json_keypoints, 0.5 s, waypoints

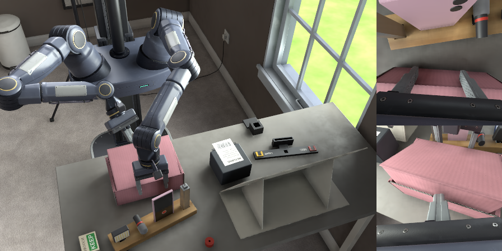R 482 -49 105, 64 29 -71, 41 -91 0, 0. L 664 -27 71, 13 0 -99, -1 -100 0, 80. Base. Camera 1434 -157 1179, -66 22 -72, 31 95 1
{"right": {"points": [405.2, -83.4, 189.7, 478.3, -39.6, 104.6, 486.5, -57.9, 104.6]}, "left": {"points": [648.8, -27.0, 190.4, 663.7, -77.3, 71.5, 664.2, 22.6, 71.3]}, "base": [0.0, 0.0, 0.000]}

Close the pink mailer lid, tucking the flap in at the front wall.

{"right": {"points": [430.0, -71.2, 254.5, 497.7, -28.6, 164.4, 506.2, -47.0, 164.4]}, "left": {"points": [652.9, -15.8, 249.6, 667.1, -63.6, 129.6, 671.5, 36.2, 131.9]}}
